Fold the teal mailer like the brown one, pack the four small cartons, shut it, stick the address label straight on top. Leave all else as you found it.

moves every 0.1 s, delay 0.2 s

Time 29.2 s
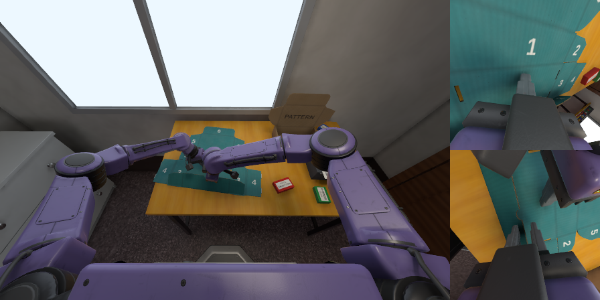C552 R485663337490596525516476596025e566576311 L479674356550586492585449486000e405590302 E500552

hold
hold
R500505503
hold
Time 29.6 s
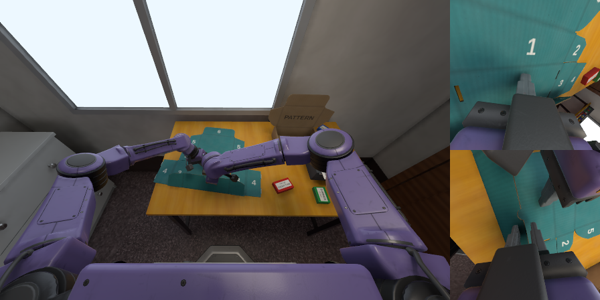C552 R485664337491595529516473595025e566577311 L479675356550586493585449486000e406590302 E500552

hold
R506489494498503500475
R513473484496506500500
R522460474496511500500e525466496
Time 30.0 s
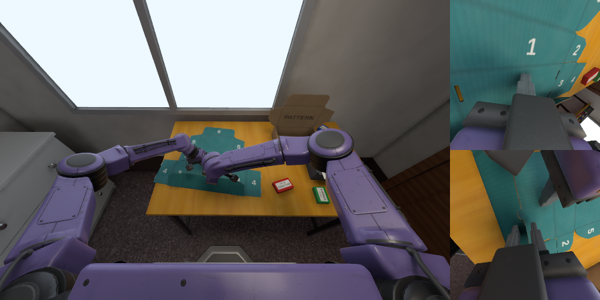C552 R485664337491595529516473595025e566577311 L479675356550586492585449486000e406590302 E500552

R528462463494515500500e526467494
R531472455494517500500e525472493
R532486448493518499500e520476493
R532501444493519499500e515482494
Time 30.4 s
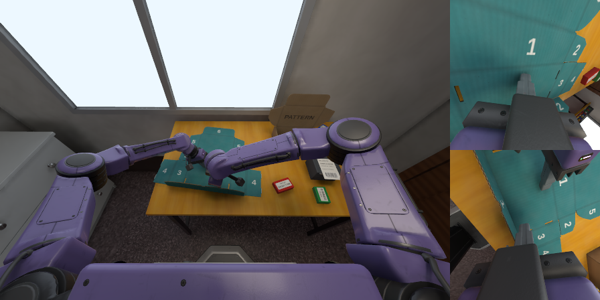C552 R492651327494596526529477593000e572568309 L479674356550586492585449486000e405590301 E500552

R531512445492519499500e511491496
R527530458492519499500e506507500
R522546476493518499500e501523503
R516553498494514499500e500531504
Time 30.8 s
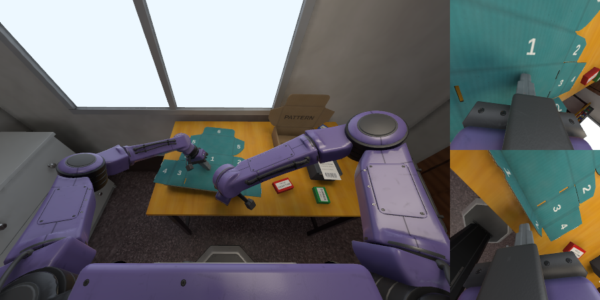C552 R502651310498598520546483587000e578561307 L479674356550586492585449486000e406590302 E500552

R512549515497511500500e502531502
R517533523501514501500
R524517525505520503500
R527504527506524505500
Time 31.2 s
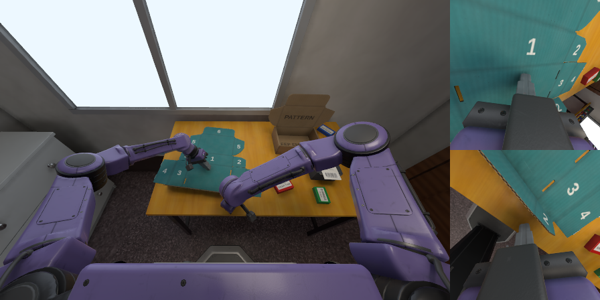C552 R508667306502599514562488577000e579569308 L479674356550586492585449486000e406589301 E500552

R524500529505526508500
R516498536501526512500e533502488
R508496541497526516500e535506486
R499495542492525518500e527510488
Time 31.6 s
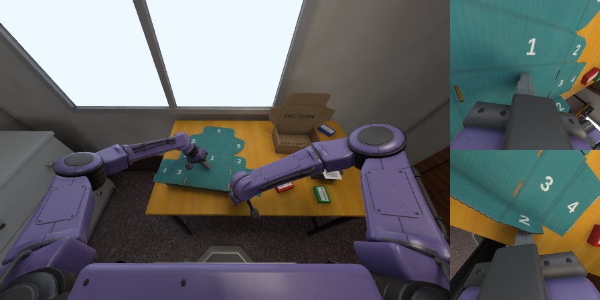C552 R517668315500598520582489556000e586569306 L479673356550586492585449486000e405589301 E500552

R491496540488525518500
R479497536485526515500
R469499532483527511500
R463502523485527507500
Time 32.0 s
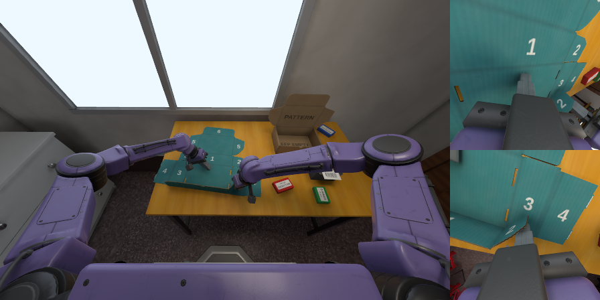C552 R516668328485598512595511529000e595573302 L479674356550586492585449486000e405590301 E500552

R463505514490526504500e467507513
R463510503494521502500e468508511
R465515496497514501500e469509509
R470517490498508500500e473509507
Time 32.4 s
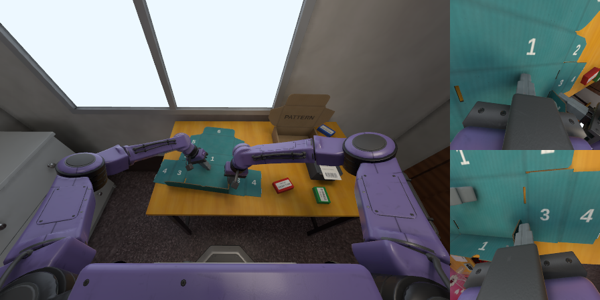C552 R504668334480598503598520495000e586576306 L479674356550586492585449486000e406590301 E500552

R477516488e481509504
R485512490500501500500e489506502
R491508494
hold
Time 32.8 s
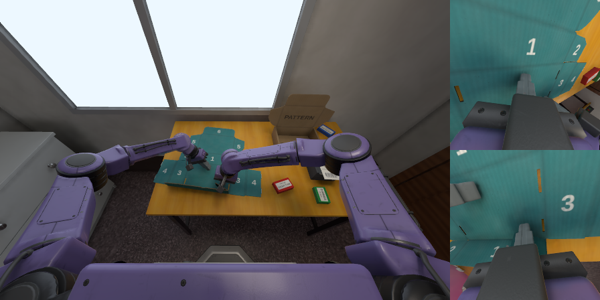C552 R495673331480598502597520485000e577579309 L479674356550586492585449486000e406590301 E500552

hold
hold
R500502502
hold
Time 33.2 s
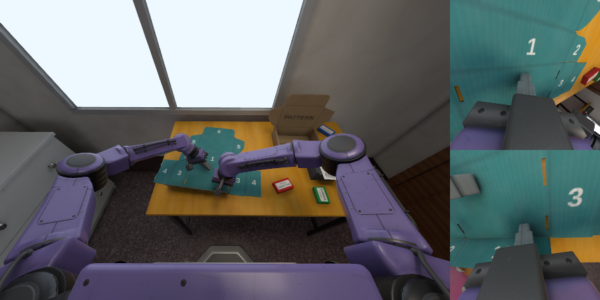C552 R493674329480598503597521485000e575580309 L479674356550586492585449486000e406590301 E500552

hold
hold
hold
R501503502
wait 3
R505497524 L500513499
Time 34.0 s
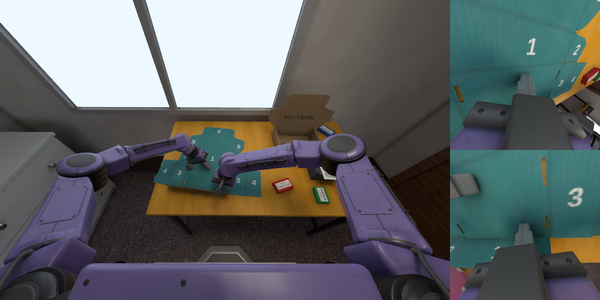C552 R493674329479598503597521485000e575580309 L479674356550586492585449486000e406590301 E500552

R513492545e504502499 L500511499
R527489556e513501497
R540489548499500499525e521499495
R554491530499500497500e531494492
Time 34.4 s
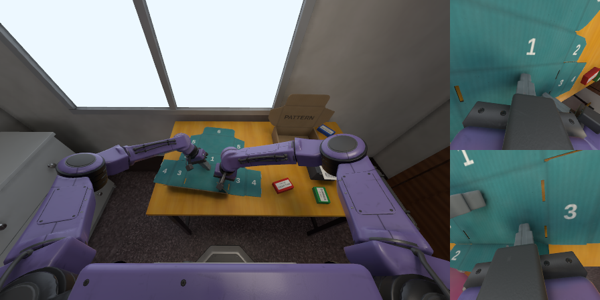C552 R495673337480598503597521485000e575580309 L479674356550586492585449486000e406590301 E500552

R562494512499500495535e539491488
R566498494499500493500e544488484
R565501482499500493500e545486481
R563503475499500493500e543487479
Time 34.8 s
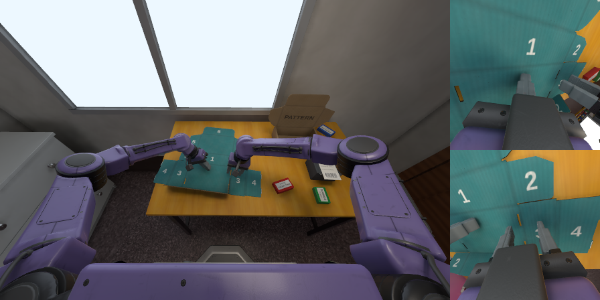C552 R514669346483599502597517485050e585579306 L479674356550586492585449486000e405590301 E500552

R559507472498500493500e540492478
R546515477
R530521485499500496500
R515521493499500498500
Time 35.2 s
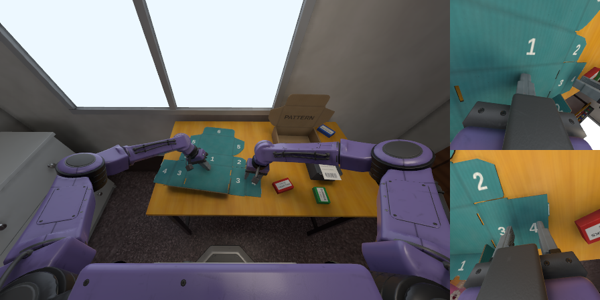C552 R535670338491600501598509485050e600575299 L479674356550586492585449485000e405590301 E500552

R505515498
R496508502 L501511499
R490506503 L502511499
R488505503 L504511499
